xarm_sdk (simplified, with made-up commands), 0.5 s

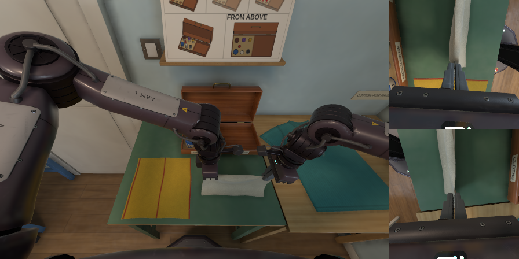R 362 -265 921, 0 14 -99, 100 -5 0, 2. L 373 -65 920, -1 -14 -99, -100 6 0, 2. Base. Head 0 48. Camera 134 -3 1436, 67 0 -75, 0 -100 0
right.set_servo_cartesian([361.7, -264.8, 920.6, -179.7, -7.8, 87.0])
right.set_gripper_position(19)
left.set_servo_cartesian([373.1, -64.7, 920.2, 179.8, -7.8, -93.3])
left.set_gripper_position(18)
base.move(0.0, 0.0, 0.0)
head.move(0.0, 48.0)

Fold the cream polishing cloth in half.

right.set_servo_cartesian([428.1, -268.8, 867.2, -180.0, -7.9, 87.0])
right.set_gripper_position(35)
left.set_servo_cartesian([439.3, -67.8, 865.9, 180.0, -7.9, -93.3])
left.set_gripper_position(43)
base.move(-0.1, -0.1, 0.0)
